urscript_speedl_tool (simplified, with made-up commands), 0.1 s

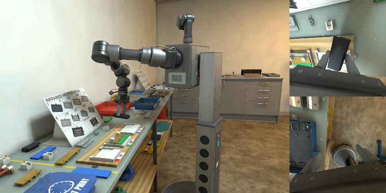R 245 314 1971, 0 100 0, 99 0 12, 110. L -165 354 1288, -9 98 -16, 51 19 84, 48. Base. Camera 461, 0 18 98, 100 2 0

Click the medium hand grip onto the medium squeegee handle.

right: speedl(in_tool([0.000, 0.000, 0.000, 0.00, 0.00, 0.00]), a=5)
right: rq_move(0)
left: speedl(in_tool([-0.027, -0.187, 0.039, -0.03, -0.28, -1.39]), a=5)
left: rq_move(165)
set_base([0.000, 0.000, 0.00])
